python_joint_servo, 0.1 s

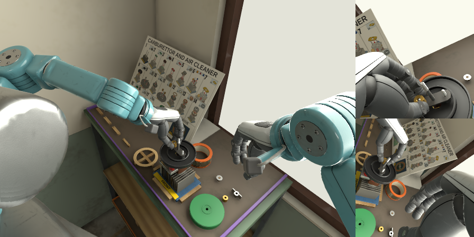R joints 142 80 -84 121 112 -88 15, 400 -304 265, 0 0 -100, 84 54 0, 23, tips 15 28 124, 23 65 125, 7 65 126. L joints 123 8 -90 104 70 -72 92, 484 -111 165, -2 -24 -97, -97 25 -5, 6, tips 17 -38 123, 24 -59 124, 5 -59 124. Torso joints 196. Base. Camera 82 -282 620, 71 28 -64, 40 -92 4
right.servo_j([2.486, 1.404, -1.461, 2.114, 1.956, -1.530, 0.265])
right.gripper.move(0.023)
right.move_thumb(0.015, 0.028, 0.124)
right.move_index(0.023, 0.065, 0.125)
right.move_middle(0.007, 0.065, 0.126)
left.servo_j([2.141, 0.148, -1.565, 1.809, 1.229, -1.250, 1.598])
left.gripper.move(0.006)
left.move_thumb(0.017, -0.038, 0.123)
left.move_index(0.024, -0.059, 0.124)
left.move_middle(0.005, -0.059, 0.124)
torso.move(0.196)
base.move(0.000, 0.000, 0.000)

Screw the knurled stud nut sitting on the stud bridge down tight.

right.servo_j([2.480, 1.406, -1.465, 2.116, 1.952, -1.525, 0.263])
left.servo_j([2.049, 0.240, -1.521, 1.737, 1.409, -1.016, 1.020])
left.gripper.move(0.000)
left.move_thumb(0.017, -0.054, 0.116)
left.move_index(0.023, -0.052, 0.121)
left.move_middle(0.005, -0.052, 0.121)
torso.move(0.198)
